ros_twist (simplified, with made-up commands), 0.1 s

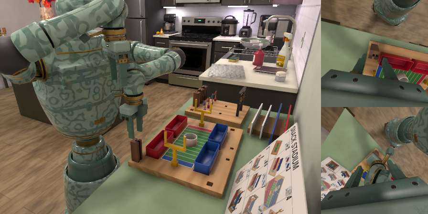R 435 -76 359, 1 0 -100, -97 26 -1, 71. L 446 -28 148, 0 0 -100, -27 96 0, 45. Base. Camera 993 -480 566, -62 67 -41, 73 68 0

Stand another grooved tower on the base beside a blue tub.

right_twist: {linear: {x: 0.000, y: 0.000, z: 0.000}, angular: {x: 0.00, y: 0.00, z: 0.00}}
right_gripper: {position: 0.071}
left_twist: {linear: {x: -0.007, y: 0.098, z: 0.043}, angular: {x: 0.00, y: 0.00, z: 0.00}}
left_gripper: {position: 0.045}
cmd_vel: {linear: {x: 0.000, y: 0.000}, angular: {z: 0.00}}
